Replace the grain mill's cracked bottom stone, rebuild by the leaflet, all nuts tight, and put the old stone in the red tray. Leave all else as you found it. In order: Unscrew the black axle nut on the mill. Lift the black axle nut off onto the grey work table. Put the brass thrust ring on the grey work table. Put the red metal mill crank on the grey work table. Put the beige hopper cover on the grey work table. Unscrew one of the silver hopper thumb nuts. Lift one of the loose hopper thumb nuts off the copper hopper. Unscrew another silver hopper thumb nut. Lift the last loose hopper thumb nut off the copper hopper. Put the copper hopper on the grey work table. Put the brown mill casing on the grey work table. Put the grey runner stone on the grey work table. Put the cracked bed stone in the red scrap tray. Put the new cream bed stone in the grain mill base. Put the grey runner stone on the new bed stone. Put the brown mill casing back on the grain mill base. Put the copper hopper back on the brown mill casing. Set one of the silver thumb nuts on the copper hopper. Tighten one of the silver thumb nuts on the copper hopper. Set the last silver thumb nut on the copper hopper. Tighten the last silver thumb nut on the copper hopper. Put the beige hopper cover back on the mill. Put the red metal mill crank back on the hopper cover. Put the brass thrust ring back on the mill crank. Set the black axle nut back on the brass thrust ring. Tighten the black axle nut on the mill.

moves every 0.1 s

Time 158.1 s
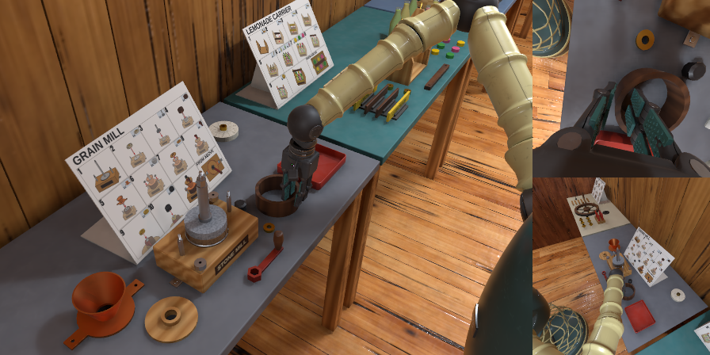C539 R519710488493600505417491556027e622601532

hold
hold
R498482497500504500513
R495465494499508500500e505486493
R487456488499513500500e498481488
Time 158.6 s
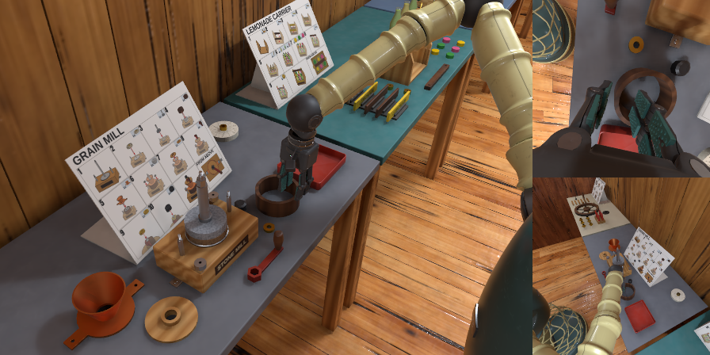C539 R518702487493600504421492560041e623597530

R480457484499516499500e486476482
R472458481499517499500e478473477
R470460479499517499500e475474476
R469461478499517499500e474476474
R468463478498517499500e473477473
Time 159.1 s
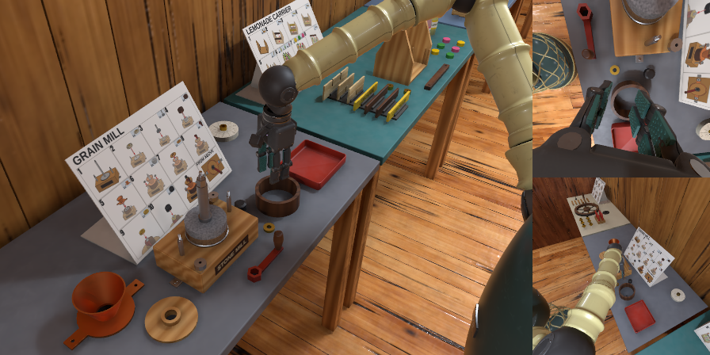C539 R503678476496600504446495584040e612584518

R467465478498517499500e472479472
R465466477499517500500e472481471
R465468476499518500500e471484470
R464469475498517500500
R463471476498517499500
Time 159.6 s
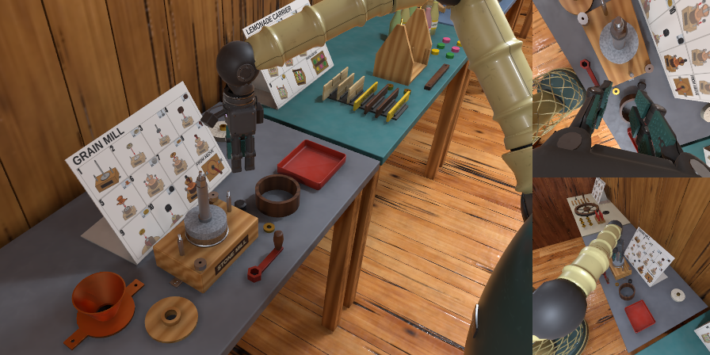C539 R484660463499600502477498597040e597574502

R462473475499517499500
R462478474499517500500e468493468
R463485475499516500500e469498471
R472499482499512500500e474501478
R483510489499509500500e483503487
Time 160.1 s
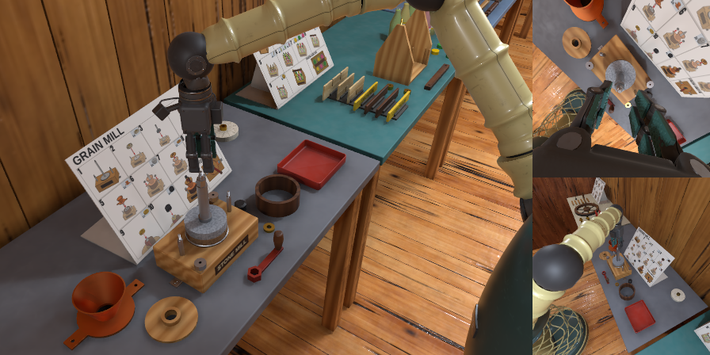C539 R466653451501600500504500600040e579571485

R493509495e492503496
R498503499500501501500
R500499500
hold
hold
hold
